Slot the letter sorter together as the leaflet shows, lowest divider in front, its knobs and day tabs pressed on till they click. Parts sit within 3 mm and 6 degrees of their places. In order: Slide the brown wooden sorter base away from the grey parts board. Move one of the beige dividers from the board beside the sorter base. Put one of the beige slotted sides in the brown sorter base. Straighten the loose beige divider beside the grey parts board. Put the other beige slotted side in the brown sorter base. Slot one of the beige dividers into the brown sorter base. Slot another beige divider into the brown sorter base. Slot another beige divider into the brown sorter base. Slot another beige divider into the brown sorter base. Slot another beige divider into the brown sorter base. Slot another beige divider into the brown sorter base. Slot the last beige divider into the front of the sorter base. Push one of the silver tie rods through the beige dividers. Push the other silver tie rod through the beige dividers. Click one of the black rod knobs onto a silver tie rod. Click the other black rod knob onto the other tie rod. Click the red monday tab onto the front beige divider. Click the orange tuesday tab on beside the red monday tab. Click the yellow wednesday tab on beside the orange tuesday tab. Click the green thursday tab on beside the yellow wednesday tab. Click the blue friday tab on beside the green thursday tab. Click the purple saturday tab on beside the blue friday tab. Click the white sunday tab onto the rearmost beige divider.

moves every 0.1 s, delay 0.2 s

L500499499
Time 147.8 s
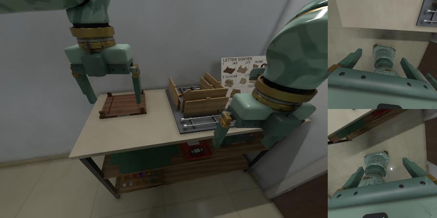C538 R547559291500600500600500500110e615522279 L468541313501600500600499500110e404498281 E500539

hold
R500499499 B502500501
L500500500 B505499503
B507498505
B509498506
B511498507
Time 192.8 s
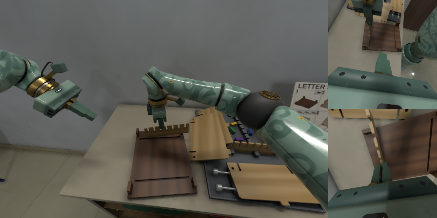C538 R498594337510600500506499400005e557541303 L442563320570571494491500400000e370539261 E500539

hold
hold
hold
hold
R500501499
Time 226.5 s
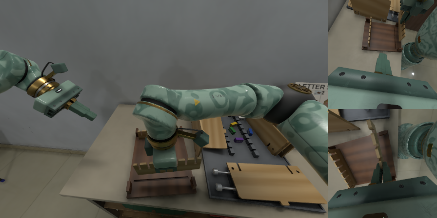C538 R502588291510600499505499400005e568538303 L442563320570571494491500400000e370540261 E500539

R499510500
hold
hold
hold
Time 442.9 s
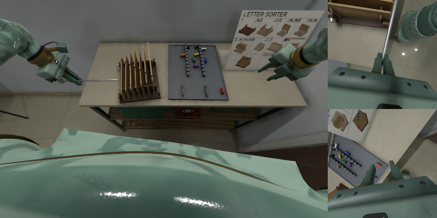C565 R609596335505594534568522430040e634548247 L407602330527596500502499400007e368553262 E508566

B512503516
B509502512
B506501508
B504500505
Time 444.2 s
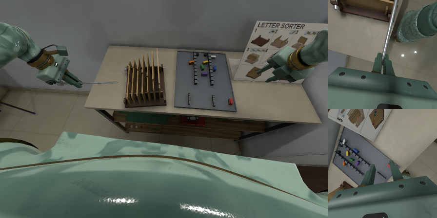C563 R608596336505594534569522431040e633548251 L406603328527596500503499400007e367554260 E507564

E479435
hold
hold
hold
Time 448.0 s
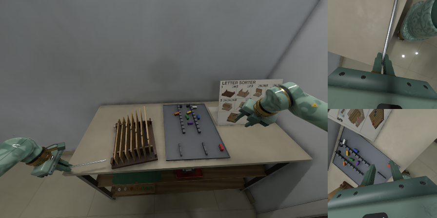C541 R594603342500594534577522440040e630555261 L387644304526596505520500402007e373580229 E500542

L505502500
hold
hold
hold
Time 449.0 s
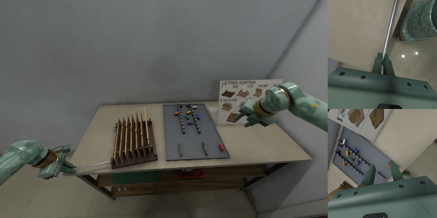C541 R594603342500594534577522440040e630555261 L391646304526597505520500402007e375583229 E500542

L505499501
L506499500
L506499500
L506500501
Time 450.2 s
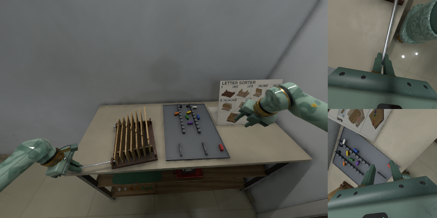C541 R594603342500594534577522440040e630555261 L398646305526597505520500402007e376584231 E500542

L504499500
L502499500
hold
hold
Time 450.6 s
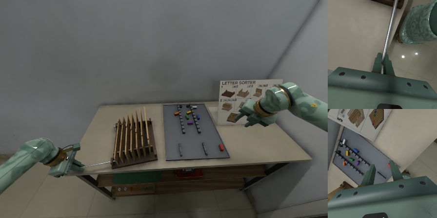C541 R594603342500594534577522440040e630555261 L400646305526597505520500402007e377585231 E500542

L505500501
L512499502
L518499503
L521499504e507509505
L523500504
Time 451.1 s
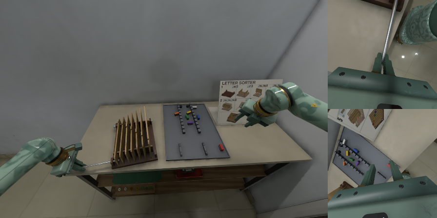C541 R594603342500594534577522440040e630555261 L402646306525597505520500402007e377585232 E500542

L523499505
L523499504
L522499504
L523499504501500499500
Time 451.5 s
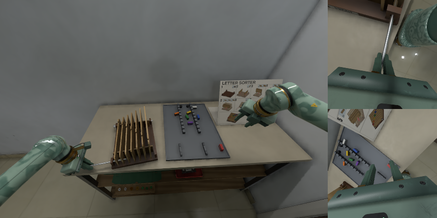C541 R594603342500594534577522440040e630555261 L411647308525597505520500402007e380589235 E500542

L523499504
L523499505
L523499504e511510509
L519499504e510509507
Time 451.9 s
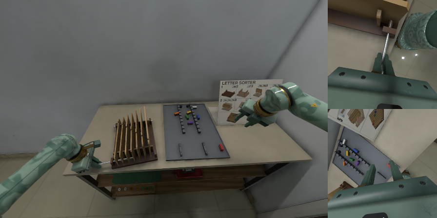C541 R594603342500594534577522440040e630555261 L420647309525597505520500402007e383592238 E500542

L515498502e508506506
L509498501
hold
hold
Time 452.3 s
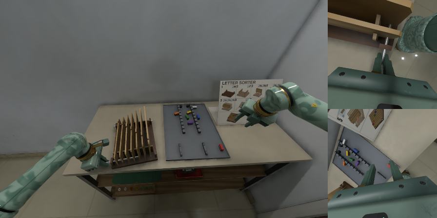C541 R594603342500594534577522440040e630555261 L428647311525597505520500402007e387595241 E500542

hold
L500499499
hold
L500499499500500500500
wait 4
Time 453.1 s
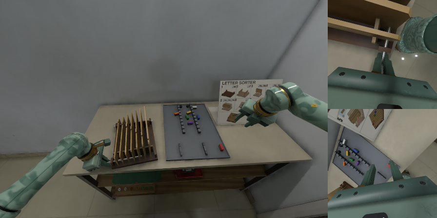C541 R594603342500594534577522440040e630555261 L429647311525597506520500402007e387595241 E500542

hold
L500500500500500500525
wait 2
L500499499
L498499499
L493498498
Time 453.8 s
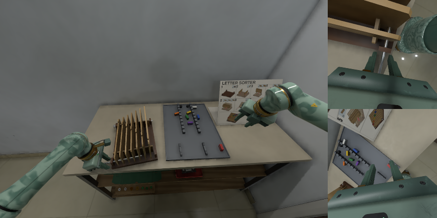C541 R594603342500594534577522440040e630555261 L429647311525597505520500402032e387595241 E500542

L484497497
L471495494
L460494492
L455494491500501500500e482482484
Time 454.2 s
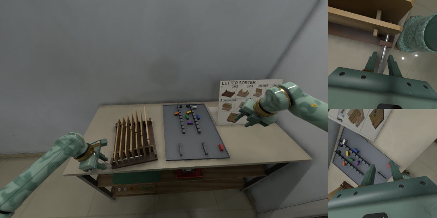C541 R594603342500594534577522440040e630555261 L423646310525597506520500402032e383592239 E500542

L457495491e485484485
L467496493e490488489
L479497496
L491498498
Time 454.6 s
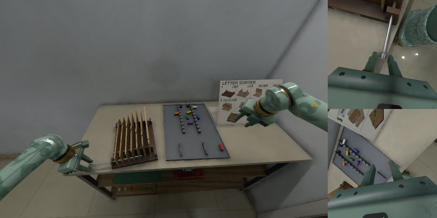C541 R594603342500594534577522440040e630555261 L407644307526596505519500402032e378586234 E500542

L497500499
hold
L500500499499500500468
hold
hold
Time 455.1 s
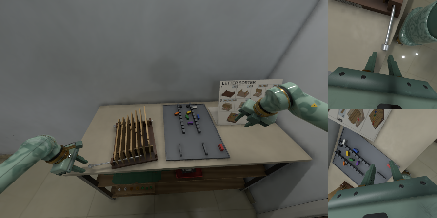C541 R594603342500594534577522440040e630555261 L404643306526596505519500402032e376584232 E500542

hold
L501499500
L504499501
L508500502
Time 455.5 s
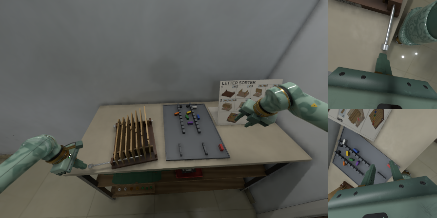C541 R594603342500594534577522440040e630555261 L404643306526597505519500402000e376584232 E500542

L513500503
L517499503
L519499503
L520499504
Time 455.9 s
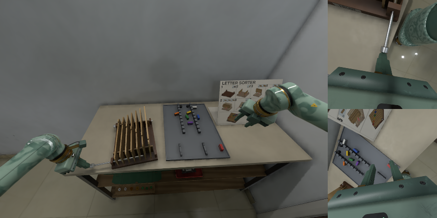C541 R594603342500594534577522440040e630555261 L408643307526597505519499402000e377585234 E500542

L520500504
L520500504
L520500503
L520499503e509509506
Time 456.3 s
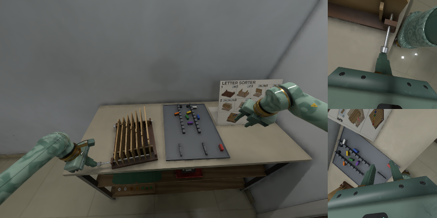C541 R594603342500594534577522440040e630555261 L416643309525597504519499402000e379588237 E500542

L517499503
L513499502
L507500501
hold
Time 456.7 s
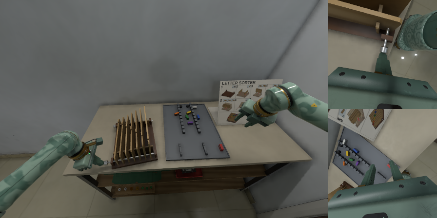C541 R594603342500594534577522440040e630555261 L423643310525597505519499402000e382591240 E500542

hold
L500499500
L501499500
L503499500
L505500500
L506500501
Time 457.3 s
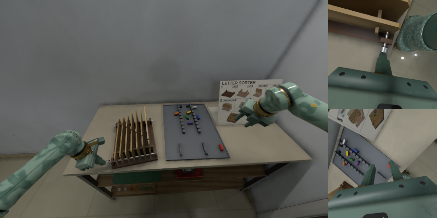C541 R594603342500594534577522440040e630555261 L424643310526597505519499402000e383592241 E500542

L506500501
L506499501
L506499501
L500500500
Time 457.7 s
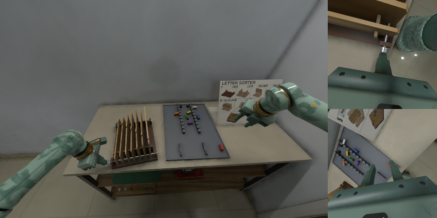C541 R594603342500594534577522440040e630555261 L427643311525597504519499402000e384592242 E500542

hold
hold
hold
hold
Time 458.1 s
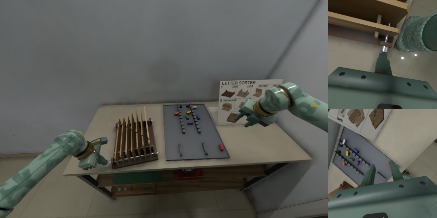C541 R594603342500594534577522440040e630555261 L427643311525597504519499402000e384592242 E500542

hold
L495499498
L491499497
L488499497
L488500498
L493500499
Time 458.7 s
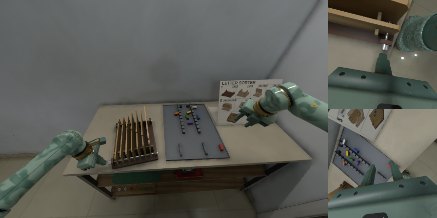C541 R594603342500594534577522440040e630555261 L425643310526597505519500402000e383591240 E500542

hold
hold
B501500503
B505499512
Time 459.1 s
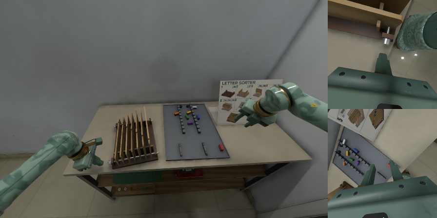C541 R594603342500594534577522440040e630555261 L422643310526597505519499402000e382590240 E500542

B511498524
B517497537
B521497548
B525497557
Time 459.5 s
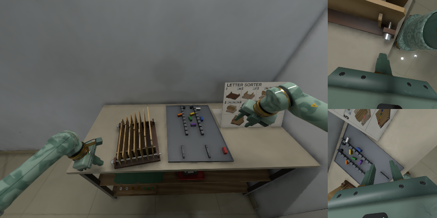C541 R594603343500594535577522440040e631555259 L422643310526597505519500402000e382590241 E500542

B527496562
B528496565
B528496565
B527496561
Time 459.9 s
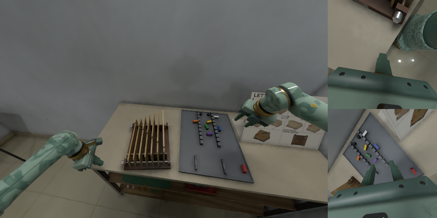C541 R594603342500594534577522440040e631555257 L422643310526597505519500402000e382590241 E500542

L499499499 B525496556
B521497548
B516498536
B511499524
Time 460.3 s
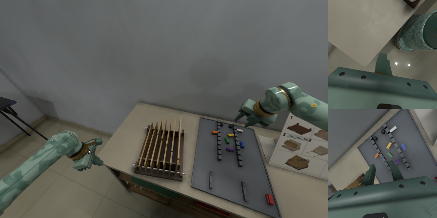C541 R594603342500594534577522440040e631555258 L422643310526597505519499402000e382590240 E500542

B505499511
hold
hold
hold
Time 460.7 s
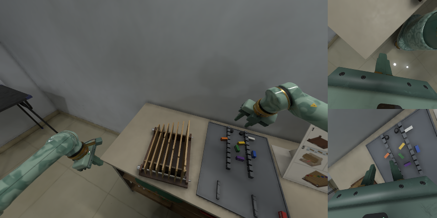C541 R594603342500594534577522440040e630555261 L422643310526597504519499402000e382590239 E500542

hold
hold
R500502499
R500505499e501503501 L500498499e497502501
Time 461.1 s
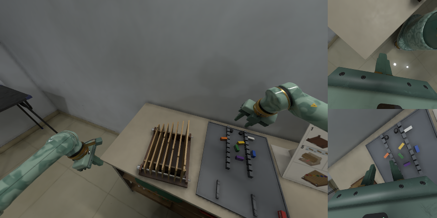C541 R594603342500594534577522440040e630555261 L422643310526597505519499402000e382590240 E500542

R500510500e502506502 Le494504502
R500514501e502510502 Le492506503
R500516500e502513502 Le492506504
R500518499e502516502 Le491507505
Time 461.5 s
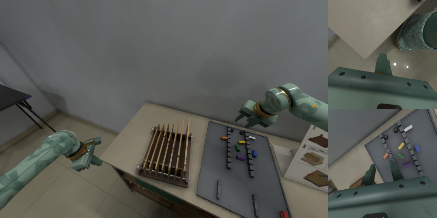C541 R594603341500594534577522440040e631554261 L422640309525597505519500402000e381588239 E500542

R500519499e502518502 Le490508506
R500520500e502518502 Le490507506
R500519500e502517502 Le491506506
R500516500500500500500e502516502 L500500500e492506505
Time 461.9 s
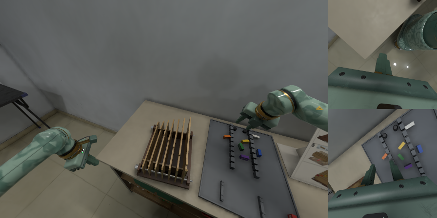C541 R594603338500594534577522440040e632552258 L422632306525597505519500402000e377583238 E500542

R500513499e502514501 Le493505505
R500510499e502511501 Le495504504
R500507499e501507500 L500500499
hold
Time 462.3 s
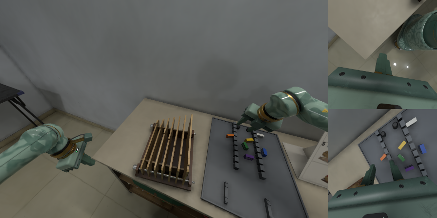C541 R594603335500594534577522440040e633552256 L422625303525597505520500402000e373578237 E500542

hold
R500500500
R500500500
hold
R500500500500501500489 L501500500
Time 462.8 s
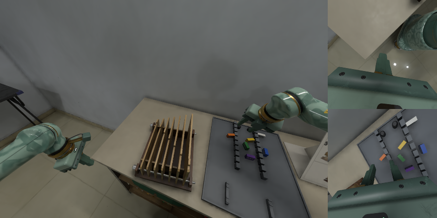C541 R594603335500594534577522440040e633552255 L422624302526597505519500402000e373578237 E500542

R502501503500504499500 L505500500500502499500
R504504507500510498500 L512500500500504498500
R508508514499520496500 L525501500501508495500
R511511521498530494500 L538501500501512492500
R513514526497538493500e476507541 L549502499501516490500e521525518
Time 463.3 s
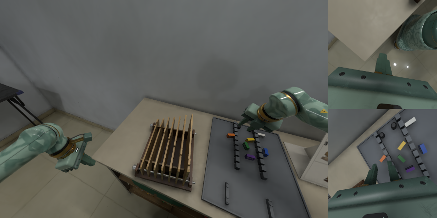C541 R595604336504594534573521435029e632553257 L424624302527596504517499401000e373579238 E500542

R513516528496543493500e470498548 L556502499500519489500e527528522
R514516529494545493500e464489552 L554501498499519489500e528525523
R514514528494545493500e457484553 L546500498499516491500e525519521
R512513525494541494500e452486548 L532500498499511493500e519513514
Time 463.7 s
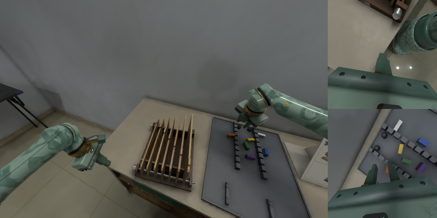C541 R600609346526594522534512407029e623555272 L443625302539592497495499400000e381588245 E500542

R510511522494536496500e448491542 L521500499500507495500
R507507517496528498500e452495533 L510500499
R504504512498519498500 L504500499500501499500
R502501506499510499500
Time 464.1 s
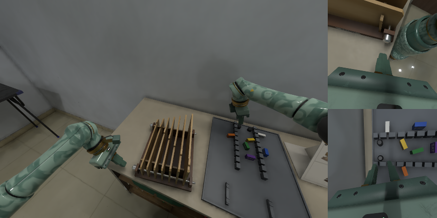C541 R605616356538592492477502403029e603550292 L458625302547587488477499403000e390594251 E500542

hold
hold
hold
R500500500
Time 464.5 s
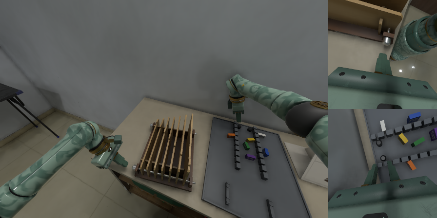C541 R606617359537591483459500409029e592550298 L459625301548587488476500403000e390594252 E500542

hold
hold
R502503498
R504507496
R508513494
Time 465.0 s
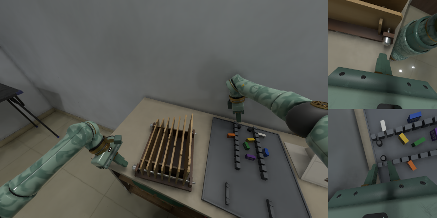C541 R606617359537591483460500408029e592550298 L459625301548587488476500403000e390594252 E500542

R509516492
R508515494
R505510496
R502505498
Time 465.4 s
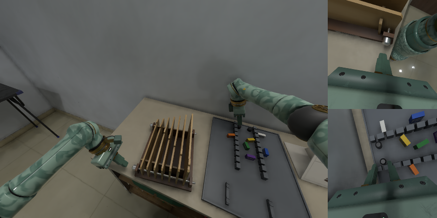C541 R609622357537591483460500408029e595553297 L459625301548587488476499403000e390594252 E500542

hold
R500500500
hold
hold
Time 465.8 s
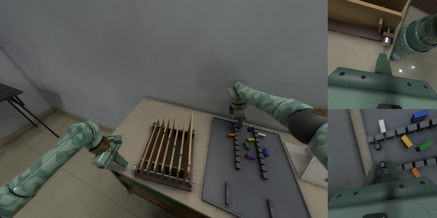C541 R610625356537591483460500408029e595554296 L459625301548587488476499403000e390594252 E500542

hold
R501501499
R501502499
R502504499500501500500
R502504499
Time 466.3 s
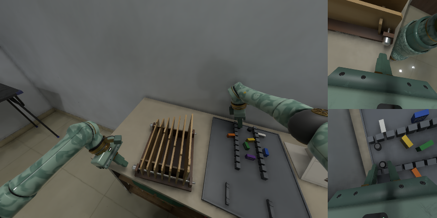C541 R611625356537591483460500408029e595554296 L459625301548587488476500403000e390594252 E500542

R502504499
R502504499
R502505498
R502505498
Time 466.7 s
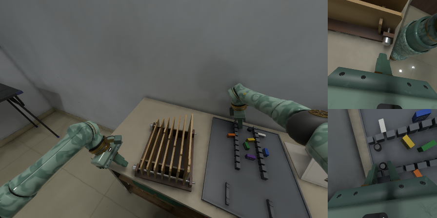C541 R611627356537591483459500409029e595555296 L459625301548587488476499403000e390594252 E500542

R502504499
R502504499
R501504499
R501503499
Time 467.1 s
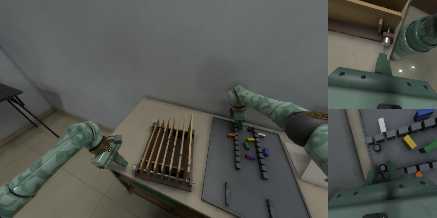C541 R612629356537591483459500409029e594557296 L459625301548587488476499403000e390594252 E500542

R501502499
hold
hold
R500499500501500500471
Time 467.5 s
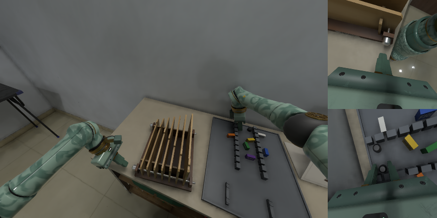C541 R613630355537591483459500409029e594558296 L459625301548587488476499403000e390594252 E500542

hold
R500499500500500500500
hold
hold
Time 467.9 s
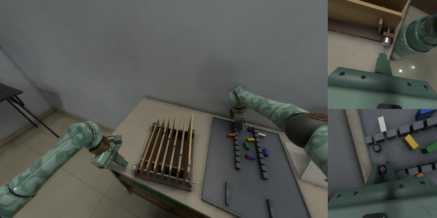C541 R613630356537591484459500409021e595557296 L459625301548587488476499403000e390594252 E500542

hold
R500494499
R500486498
R498473496501500502500
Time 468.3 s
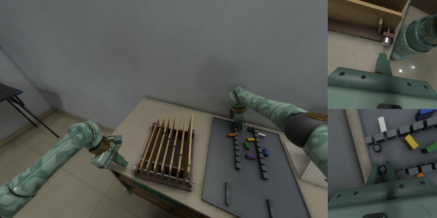C541 R613630356537591483459500409021e594558296 L459625301548587488476499403000e390594252 E500542

R492466492502500505500
R480472480504499512500
R468483467507498518500
R460493458509498523500
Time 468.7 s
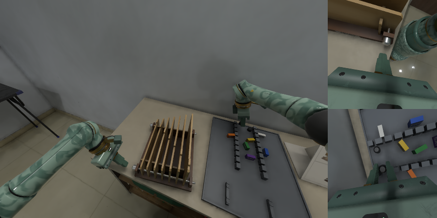C541 R610620353533593486460501408021e602551293 L459625301548587488476499403000e390594252 E500542

R455500456509498526500
R453504455509498527500
R453505455509498527500
R454504454509498528500
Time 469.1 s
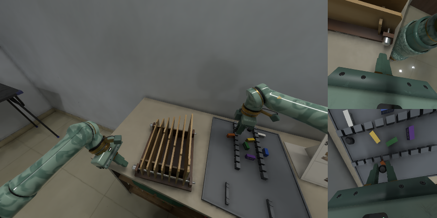C541 R593617337502600500463501407021e621551276 L459625302548587488476499403000e390594252 E500542

R453503454509497528500
R453503454509497528500
R453502454508497528500
R453501454508498528500
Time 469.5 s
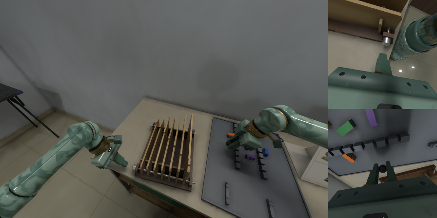C541 R575619319466593512466500406021e632554256 L459625302548587488476499403000e390594252 E500542

R454501454508498528500
R456501455508498527500
R459501458508497526500
R462503461507498524500
